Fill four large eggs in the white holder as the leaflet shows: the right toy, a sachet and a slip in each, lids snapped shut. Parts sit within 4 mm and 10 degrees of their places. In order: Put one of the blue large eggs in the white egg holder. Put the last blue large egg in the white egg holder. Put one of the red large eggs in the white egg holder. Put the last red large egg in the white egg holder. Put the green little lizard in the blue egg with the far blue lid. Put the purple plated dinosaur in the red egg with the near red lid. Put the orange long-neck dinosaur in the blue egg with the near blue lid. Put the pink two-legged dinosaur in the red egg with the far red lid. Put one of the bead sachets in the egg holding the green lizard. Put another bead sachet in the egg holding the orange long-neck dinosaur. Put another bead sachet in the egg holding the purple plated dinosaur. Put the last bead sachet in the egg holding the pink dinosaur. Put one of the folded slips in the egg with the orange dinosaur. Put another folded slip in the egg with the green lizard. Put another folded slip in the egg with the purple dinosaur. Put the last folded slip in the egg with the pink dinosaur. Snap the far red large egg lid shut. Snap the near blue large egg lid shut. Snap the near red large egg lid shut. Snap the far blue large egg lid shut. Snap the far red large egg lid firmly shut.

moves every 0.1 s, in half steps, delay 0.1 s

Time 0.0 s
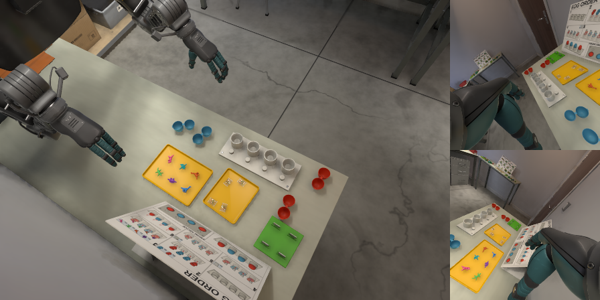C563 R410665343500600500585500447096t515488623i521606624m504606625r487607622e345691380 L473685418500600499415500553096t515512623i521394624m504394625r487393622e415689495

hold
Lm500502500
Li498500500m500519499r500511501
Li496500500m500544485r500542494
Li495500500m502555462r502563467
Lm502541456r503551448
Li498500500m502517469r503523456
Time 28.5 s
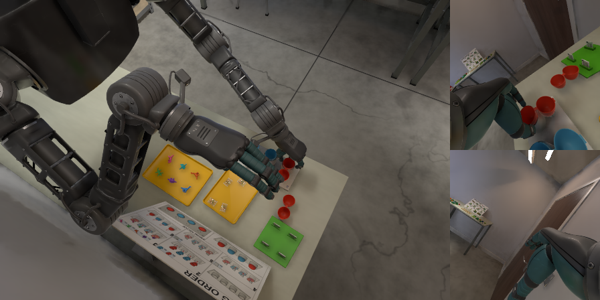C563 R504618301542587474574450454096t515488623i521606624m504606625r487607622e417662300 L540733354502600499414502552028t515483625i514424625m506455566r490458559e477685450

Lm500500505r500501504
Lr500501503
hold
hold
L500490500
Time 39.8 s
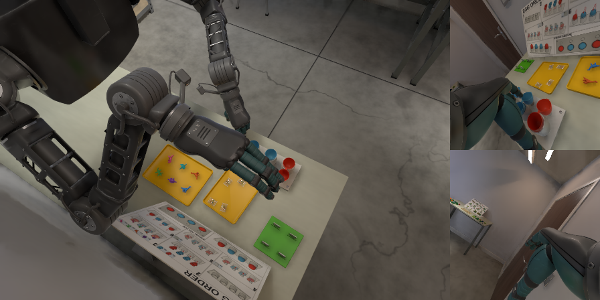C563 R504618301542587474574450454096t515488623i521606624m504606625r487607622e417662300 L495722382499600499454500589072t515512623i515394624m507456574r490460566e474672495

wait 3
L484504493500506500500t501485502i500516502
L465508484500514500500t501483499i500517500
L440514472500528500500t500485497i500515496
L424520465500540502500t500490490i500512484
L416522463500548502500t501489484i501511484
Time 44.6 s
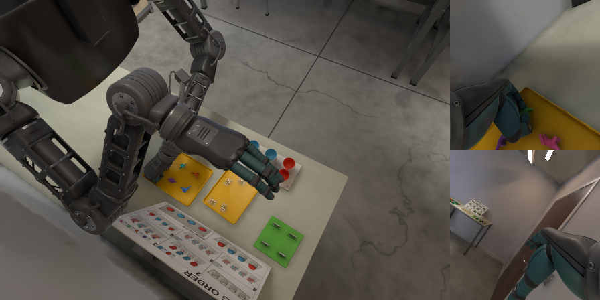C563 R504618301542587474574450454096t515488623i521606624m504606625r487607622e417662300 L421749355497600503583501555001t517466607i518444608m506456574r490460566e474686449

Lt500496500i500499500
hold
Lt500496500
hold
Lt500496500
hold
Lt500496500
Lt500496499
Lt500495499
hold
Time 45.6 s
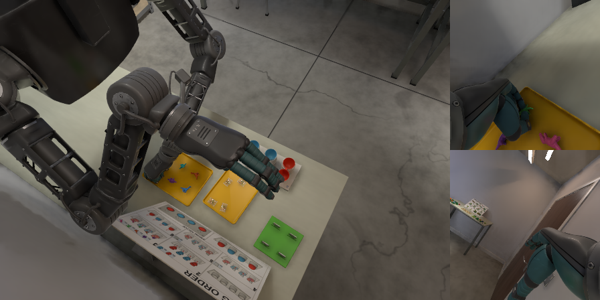C563 R504618301542587474574450454096t515488623i521606624m504606625r487607622e417662300 L421749355497600503583501555000t517462607i518441609m506456574r490460566e474686449

hold
Lt501500499i500502499
Lt501498498i501504498m500500498r500500499
Lm500500497r500500497
Lm500500497
Li500503499m500500497r500500497
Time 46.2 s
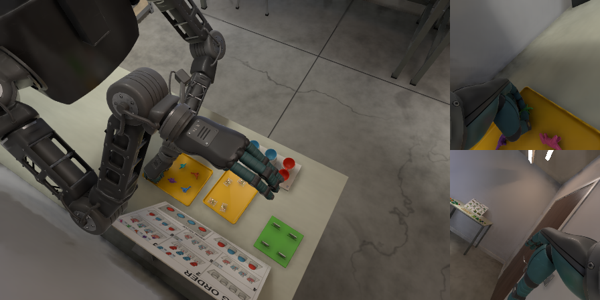C563 R504618301542587474574450454096t515488623i521606624m504606625r487607622e417662300 L421749355497600503583501555000t517462606i519442608m506456573r490460565e474686448

hold
hold
L500500502m500500498r500499499
L500498502
L500492500
L502482500
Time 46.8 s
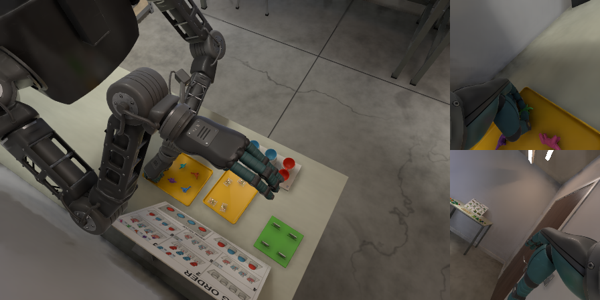C563 R504618301542587474574450454096t515488623i521606624m504606625r487607622e417662300 L421749355497600503583501555000t517462607i518442608m506456569r490459561e474686449

L506472500502496502500
L514464503504490502500
L532458504508482505500
L554456507509474509500
L579460513513464513500
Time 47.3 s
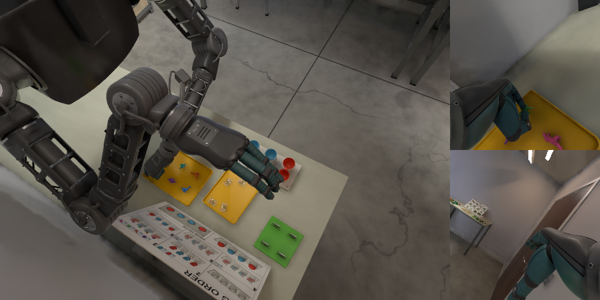C563 R504618301542587474574450454096t515488623i521606624m504606625r487607622e417662300 L425741356495600506579501561000t517462607i518442608m506456568r490459561e476685451

L597464516515454515500
L603470519517448519500
L603478519515446523500
L603484519513446523500
L601486518511446523500
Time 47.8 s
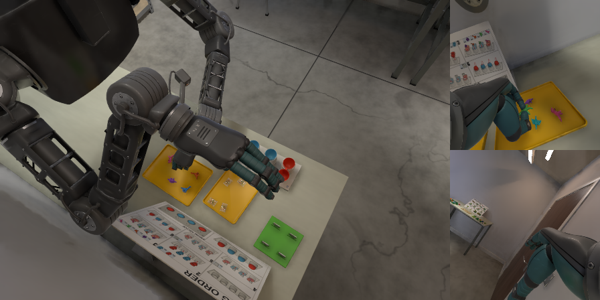C563 R504618301542587474574450454096t515488623i521606624m504606625r487607622e417662300 L448732361474596512547501588000t517462607i518442608m506456568r490459561e482680464

L599488518506446524500
L599490520504446526500
L599492522502446526500
L601492522498446526500
L607494525496444526500
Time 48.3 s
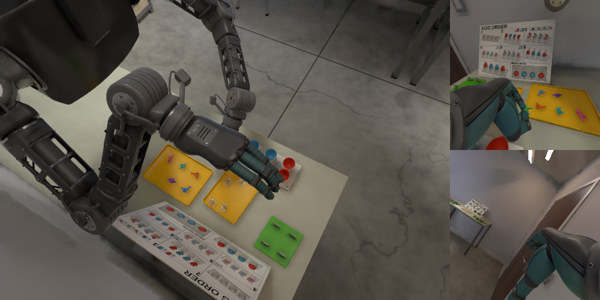C563 R504618301542587474574450454096t515488623i521606624m504606625r487607622e417662300 L474729365449586499498500600000t517462607i518442608m506456568r490459561e483676478

L608496527494446524500
L603500525495454520500
L593506522493462516500e497494516
L571514517493470512500
L549522511495480508500
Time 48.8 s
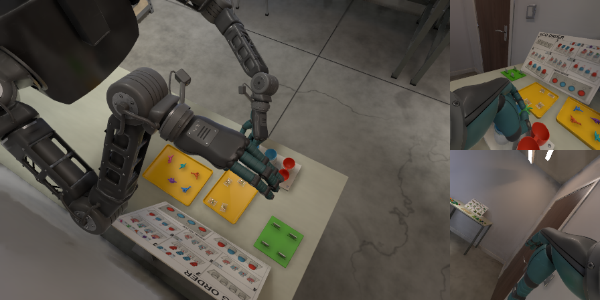C563 R504618301542587474574450454096t515488623i521606624m504606625r487607622e417662300 L499728370439575472458500591000t517462607i518442608m506456568r490459561e481673486

L522528503498490504500
L506526500
L500518500
L500512500500500500500
Lt500501499i500499499m500500501r500500501
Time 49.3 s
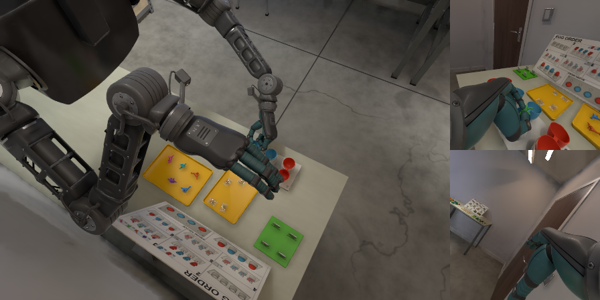C563 R504618301542587474574450454096t515488623i521606624m504606625r487607622e417662300 L508734372440571462447500585000t517462607i518442608m506456568r490459561e479675484

Lt500507501i499493500m500500502r500501503
Lt500512500i499490500r500501505
Lt500511500i499491500m500500502
Lt500507500m500500505
Lt500503500m500500504
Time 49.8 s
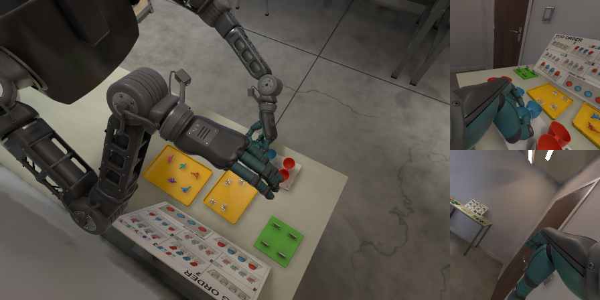C563 R504618301542587474574450454096t515488623i521606624m504606625r487607622e417662300 L508735372440570462447500585013t517472606i517433608m506456570r490460565e479675484

Lt500501500
hold
hold
L500490500
L498480500t499502500i499497500
L492468497502506498500
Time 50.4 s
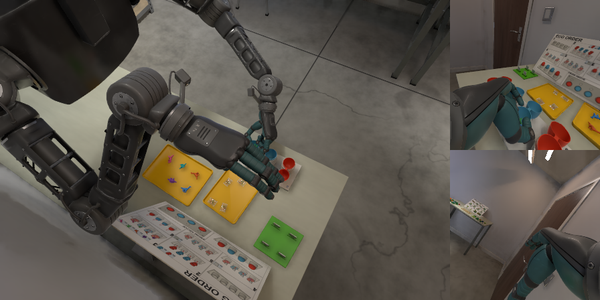C563 R504618301542587474574450454096t515488623i521606624m504606625r487607622e417662300 L508734372440570462447500585016t517475606i517432607m506456574r490460566e479675484

L483460491504516494500i500498500
L461464477505530488500t500501500
L438474468505540484500
L420490461505550480500
L414502458505556478500
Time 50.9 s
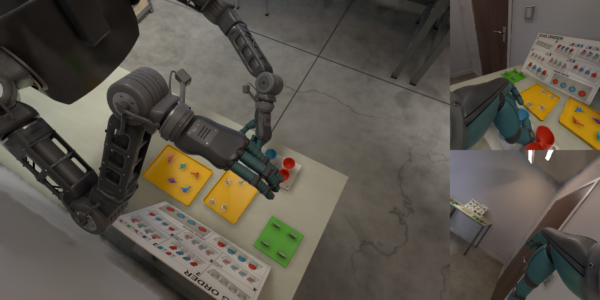C563 R504618301542587474574450454096t515488623i521606624m504606625r487607622e417662300 L500726369440576477464500593020t517477606i517429607m506456574r490460566e484673483

L416510459504558476500
L420512461502560476500
L424514465500560476500
L426516467496558476500
L426518469492558475500
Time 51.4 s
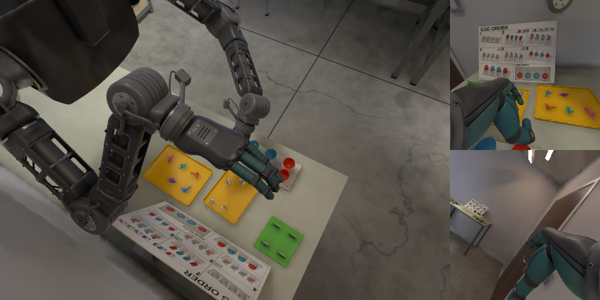C563 R504618301542587474574450454096t515488623i521606624m504606625r487607622e417662300 L479728359454589508517500599020t517477606i517429607m506456574r490460566e488676466

L424520469489560477500
L424520469487560479500
L422520467485558481500
L418522469483558483500e492504435
L416522469483558485500
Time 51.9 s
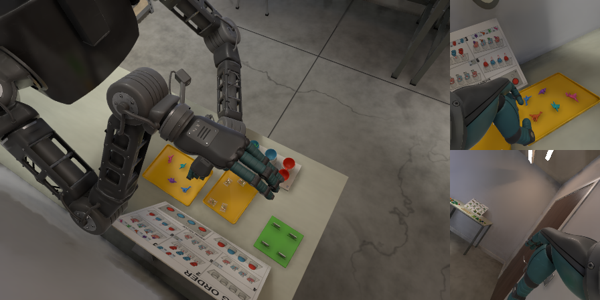C563 R504618301542587474574450454096t515488623i521606624m504606625r487607622e417662300 L459734351481597516566501575020t517477606i517429607m506456574r490460566e487678449

L420522469483550487500
L428520471485542491500
L443516480488530493500
L461510485492520495500
L480506493
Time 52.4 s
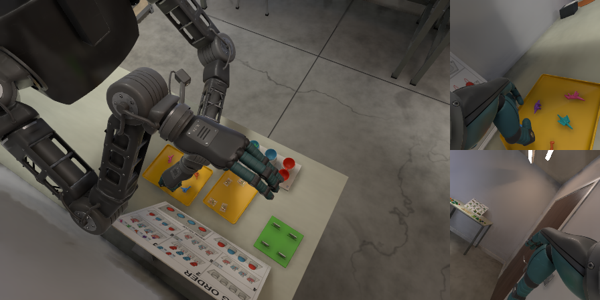C563 R504618301542587474574450454096t515488623i521606624m504606625r487607622e417662300 L442739344497600507591500542020t517477606i517429607m506456574r490460566e482679434

L492502497498502500500
hold
hold
L493506510t500499500
L485516519t501500500i500501500
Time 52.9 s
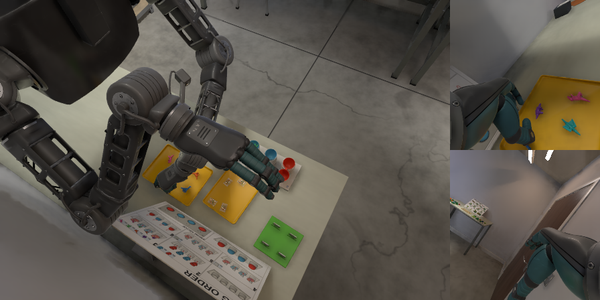C563 R504618301542587474574450454096t515488623i521606624m504606625r487607622e417662300 L438740342499600504593500537020t517477606i517429607m506456574r490460566e481680433

L481528523
L485536517500500502500
L491534509
L496526504
L498518502
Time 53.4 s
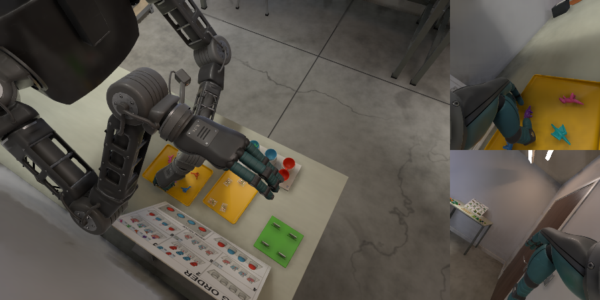C563 R504618301542587474574450454096t515488623i521606624m504606625r487607622e417662300 L434747347498600504593501537019t517477606i517430607m506456574r490460566e478682436

L500512502
L500506500
Lt499500500
Lt500495500i501504500
hold
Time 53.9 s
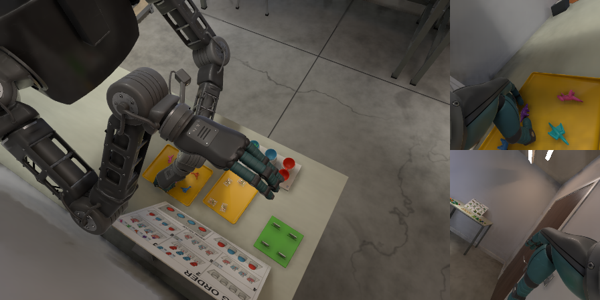C563 R504618301542587474574450454096t515488623i521606624m504606625r487607622e417662300 L434749347498600504593501537019t518477606i517430607m506456574r490460566e478682436

Li500504500
Li500504501
Li500504501
Lt500498501i500504501
Lt500497500i500505500
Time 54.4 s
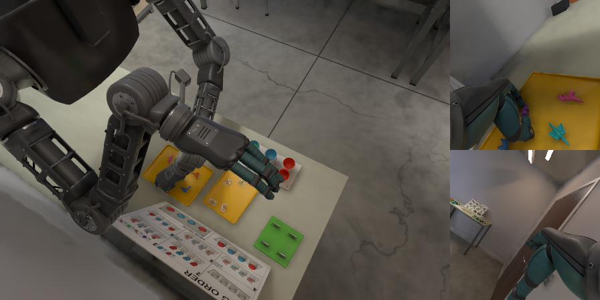C563 R504618301542587474574450454096t515488623i521606624m504606625r487607622e417662300 L434749347498600504593501537011t518472606i518436608m506456574r490460566e478683436

Lt500496500i501505500
Lt500498500i500501500
Lt500499499i500502499m500500499r500500499
Lm500500497r500500497
Lt500498499i500503499
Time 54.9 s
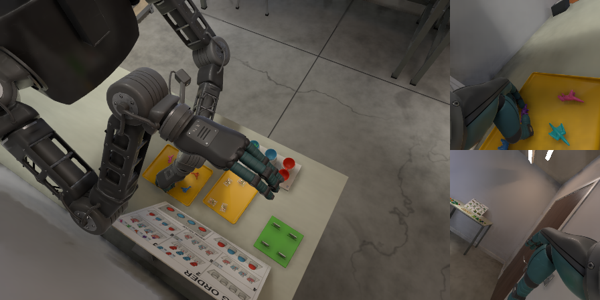C563 R504618301542587474574450454096t515488623i521606624m504606625r487607622e417662300 L434749347498600504593501537007t517470606i518439608m506456574r490460566e478683436

Lm500500497r500500497
hold
Lm500500497r500499498
hold
L502500502
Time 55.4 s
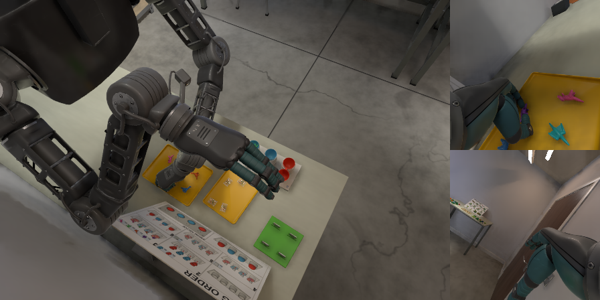C563 R504618301542587474574450454096t515488623i521606624m504606625r487607622e417662300 L434749347498600504593501537006t517469606i518439608m507456570r490459562e478683436

L502496502
L502490500
L502484500
L506474498502496500500
L514464501504490500500
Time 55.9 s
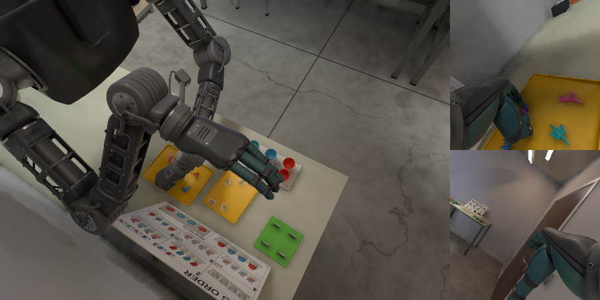C563 R504618301542587474574450454096t515488623i521606624m504606625r487607622e417662300 L434747347498600504593501537006t517469606i518439608m507456568r490459561e478682436

L534458500506484502500
L556458502510476505500
L582460503513466509500
L602462505515456511500
L612468505517450513500
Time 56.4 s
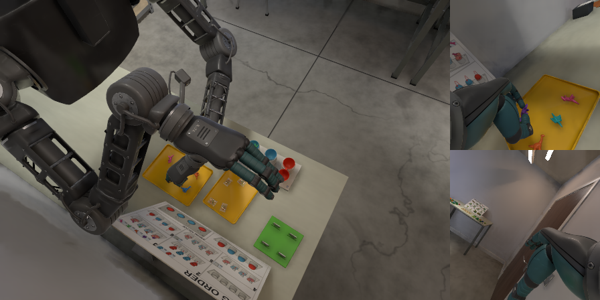C563 R504618301542587474574450454096t515488623i521606624m504606625r487607622e417662300 L448736348491599512582501557006t517468606i518439608m507456568r490459561e484680441

L614474505517446515500
L614478505515444519500
L612482507513442519500
L608484507513442521500
L606486509511444523500t500499500i500502499
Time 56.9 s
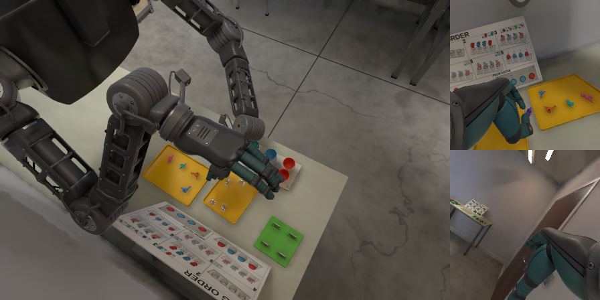C563 R504618301542587474574450454096t515488623i521606624m504606625r487607622e417662300 L477730350468593515543500590005t517468605i518441607m507456568r490459561e490676450

L606488509507444522500t500499500i500502500
L586492507503454518500t500496501i500504501m500500506r500501505
L544498505501476508500t500496501
Lt500496501i500504501
Lt500497500i501504500
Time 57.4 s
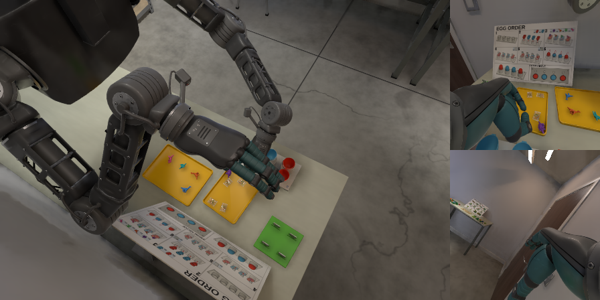C563 R504618301542587474574450454096t515488623i521606624m504606625r487607622e417662300 L497728351450587504508500600000t517465606i519445608m507457573r490460565e491674455

L500500502500498498500t500508500i499489500
L498504504502492494500t500513501i498484499
L492508505505484488500
L485514509509474481500t500506500
L483516513514468475500
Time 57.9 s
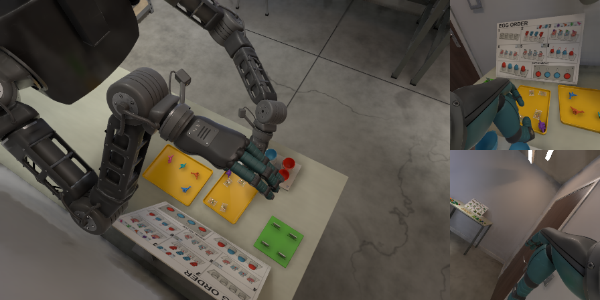C563 R504618301542587474574450454096t515488623i521606624m504606625r487607622e417662300 L496729352456590502499497600016t517475608i517432607m507456574r490460566e491675458

L483516511516466473500
L483516509518466473500
L486516507520466473500
L486516507522466475500
L488514505521466477500
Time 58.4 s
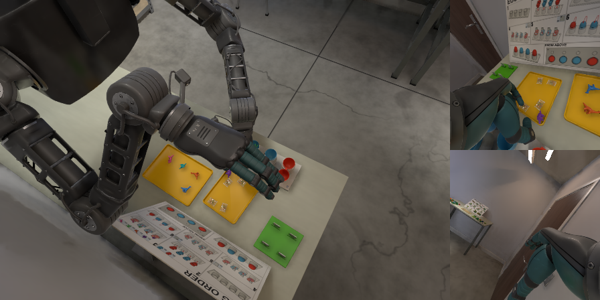C563 R504618301542587474574450454096t515488623i521606624m504606625r487607622e417662300 L492733354477597507467486593017t517476607i517431607m507456574r490460566e487676465

L488514507523466477500
L488514505525468480500
L488518505527470484500
L488520507527472486500
L488516507525476488500
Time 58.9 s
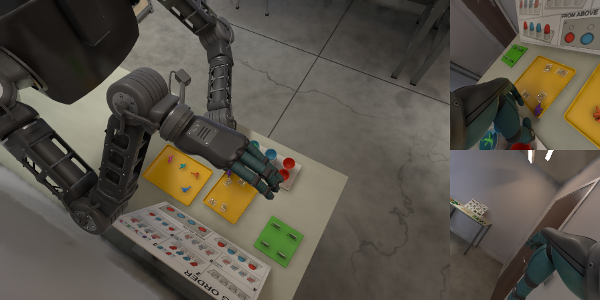C563 R504618301542587474574450454096t515488623i521606624m504606625r487607622e417662300 L489737357489597524438475574017t517476607i517431607m507456574r490460566e482682457

L492512505521482491500
L496508502514488495500
hold
hold
L496506494490486501500
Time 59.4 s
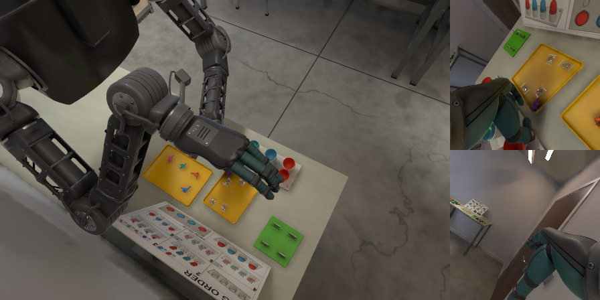C563 R504618301542587474574450454096t515488623i521606624m504606625r487607622e417662300 L488739358491593535428470563017t517476607i517431607m507456574r490460566e479683449

L495514484478472503500
L493524482474468502500
L495530486476472500500
L497530490484482499500
L498526496
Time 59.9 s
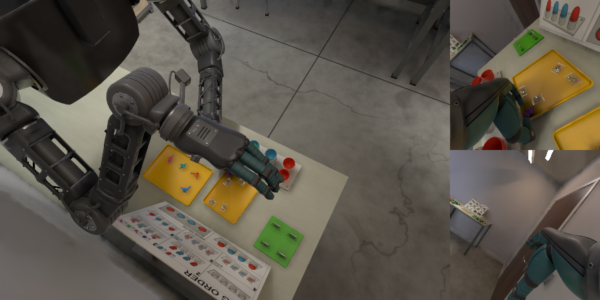C563 R504618301542587474574450454096t515488623i521606624m504606625r487607622e417662300 L487745353484598514416479550017t517476607i517431607m507456574r490460566e473687451

L500518498
L500510500t500495499i501505500
hold
L500502500t500495500
Li500505500
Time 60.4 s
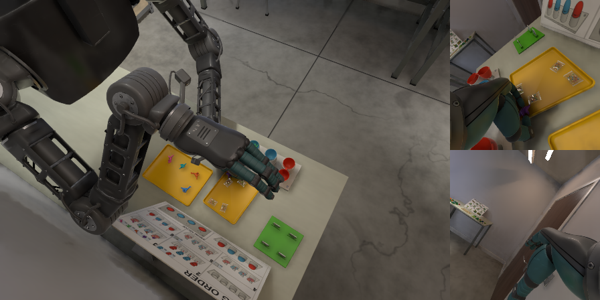C563 R504618301542587474574450454096t515488623i521606624m504606625r487607622e417662300 L486748353484598513415480549011t517472606i518435607m507456574r490460566e472687451

Lt500501500
Lt500502500i499500500
Lt500499499i500501499m500500499r500500499
Lt500498499m500500497r500500497
Lt500497499i500503499
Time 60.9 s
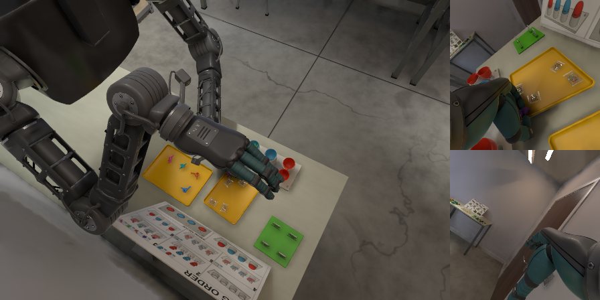C563 R504618301542587474574450454096t515488623i521606624m504606625r487607622e417662300 L486748353484598513415480549011t517472606i518437608m507456574r490460566e472687451

Lm500500497r500500497
Li500504499m500500497r500500497
Lm500500497r500500497
Lm500500497r500499498
Lr500499498
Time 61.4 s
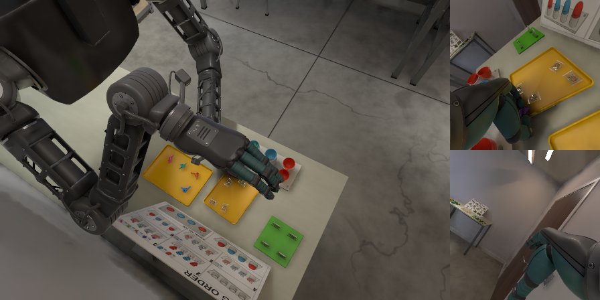C563 R504618301542587474574450454096t515488623i521606624m504606625r487607622e417662300 L486748353484598513415480549009t517471607i518437608m507456568r490460560e472687451

hold
Lm500500499
hold
hold
hold
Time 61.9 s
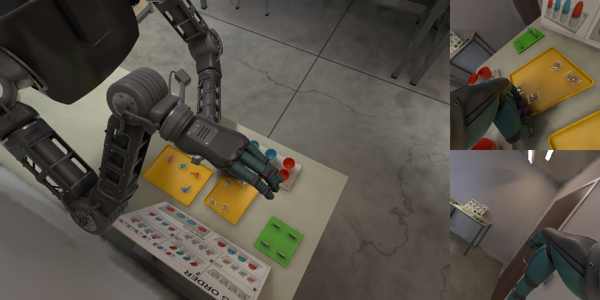C563 R504618301542587474574450454096t515488623i521606624m504606625r487607622e417662300 L486748353484598513415480549009t517471607i518437608m507456566r490459559e472687451

hold
hold
hold
hold
hold
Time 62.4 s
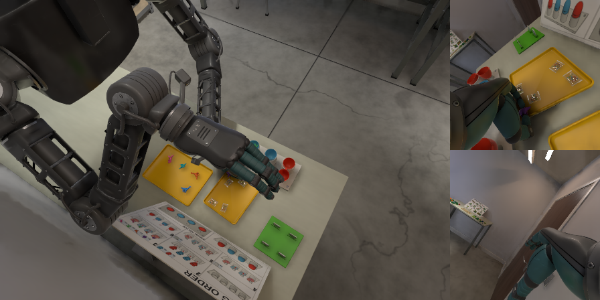C563 R504618301542587474574450454096t515488623i521606624m504606625r487607622e417662300 L486748353484598513415480549009t517471607i518437608m507456566r490459559e472687451

hold
hold
hold
hold
hold
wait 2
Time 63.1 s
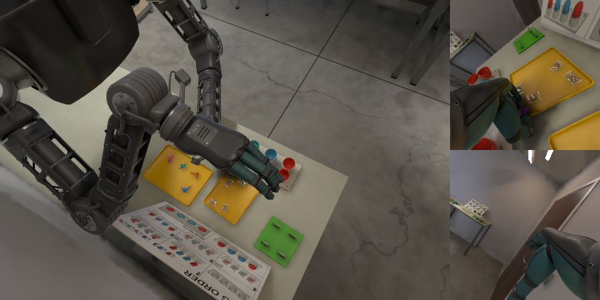C563 R504618301542587474574450454096t515488623i521606624m504606625r487607622e417662300 L486748353484598513415480549009t517471607i518437608m507456566r490459559e472687451

hold
hold
hold
hold
hold
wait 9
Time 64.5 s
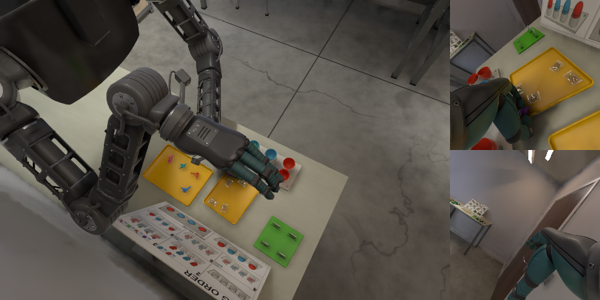C563 R504618301542587474574450454096t515488623i521606624m504606625r487607622e417662300 L486748353484598513415480549009t517471607i518437608m507456566r490459559e472687451

hold
hold
hold
hold
hold
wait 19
